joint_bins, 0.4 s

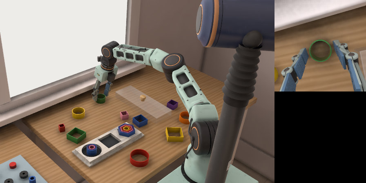R joints -145 -79 -114 49 -68 66 10, 755 -155 40, 24 0 -97, 0 -100 0, 62. Torso joints 386. Base. Camera -376 784 970, 58 -62 -52, -70 -71 7

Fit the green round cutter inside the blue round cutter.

127 128 128 127 128 129 128 85 128 128 128 128
